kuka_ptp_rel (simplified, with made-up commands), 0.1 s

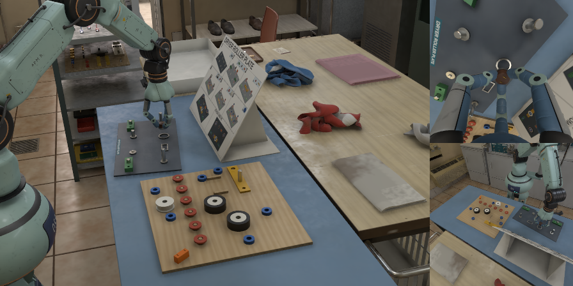R joints -39 49 80 -3 49 47, 459 379 922, -1 0 -100, 99 -10 -1, 18, tips 0 -16 146, 17 10 146, -14 8 146. Torso joints 321. Base. Camera 260 -1212 1685, 20 86 -47, 97 -25 -4

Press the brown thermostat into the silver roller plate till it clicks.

PTP_REL {A1 -0.18, A2 0.55, A3 -0.09, A4 -0.34, A5 -0.65, A6 -0.15}
GRIP(3.2)
SET_thumb({thumb_x 1.0, thumb_y -0.6, thumb_z 0.8})
SET_index({index_x -0.1, index_y -0.9, index_z -0.1})
SET_middle({middle_x 0.1, middle_y 0.1, middle_z 0.9})
